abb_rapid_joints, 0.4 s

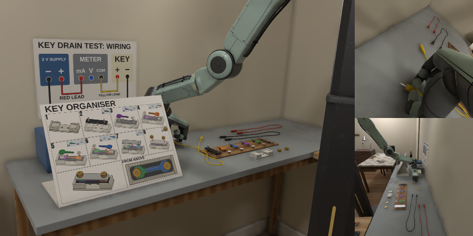R joints 4 24 46 -36 -86 118, 548 -166 808, -1 -3 -100, -42 -91 3, 0, tips 22 44 127, 25 67 130, 8 54 78, -13 50 70. Torso joints 827. Base. Camera -134 1056 1265, 47 -85 -23, -87 -49 3
MoveAbsJ [4.4,24.1,45.6,-36.3,-86.2,118.3], vmax, fine, tool0;
g_MoveTo 0.0;
Set_thumb [22.4,43.6,127.3];
Set_index [25.1,66.5,130.2];
Set_middle [7.9,53.5,78.1];
Set_ring [-13.4,49.8,69.8];
Set_torso [827.5];
Set_base [0.0,0.0,0.0];

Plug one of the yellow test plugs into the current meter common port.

MoveAbsJ [4.6,18.9,64.2,-33.2,-95.8,108.9], vmax, fine, tool0;
g_MoveTo 0.2;
Set_thumb [25.3,64.8,115.1];
Set_index [29.0,45.0,116.2];
Set_middle [7.9,53.6,75.8];
Set_ring [-13.4,50.8,67.8];
